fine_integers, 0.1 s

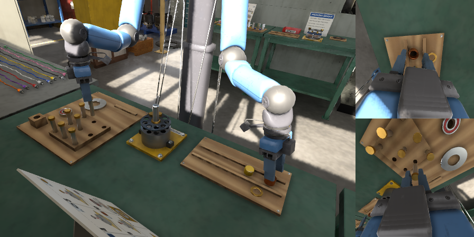R 540 -99 132, 0 0 -100, -50 -87 0, 21. L 412 564 50, 6 25 -97, 97 -25 0, 44. Base. Camera 956 550 516, -71 -43 -55, -55 83 5
53961,-9870,13247,-30338,8067,-23,2055,41163,56380,5032,-23469,-18185,-3017,4425,0,0,0

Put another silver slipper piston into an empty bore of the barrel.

53036,-7287,16314,-30162,8020,-423,0,41129,56392,5031,-23467,-18182,-3003,4482,-2,0,0
